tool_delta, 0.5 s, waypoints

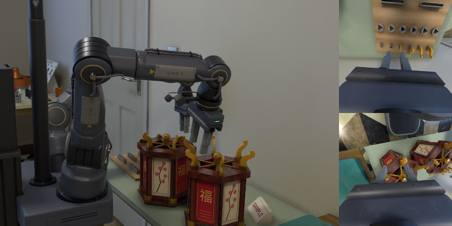R 91 349 1157, -14 96 26, -45 -29 84, 48. L 76 479 1809, 0 100 0, -45 0 89, 26. Base. Camera 642, 1 22 98, 100 -2 0

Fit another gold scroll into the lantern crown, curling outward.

R500500500500500500500 L472528557499499498500 B500500500
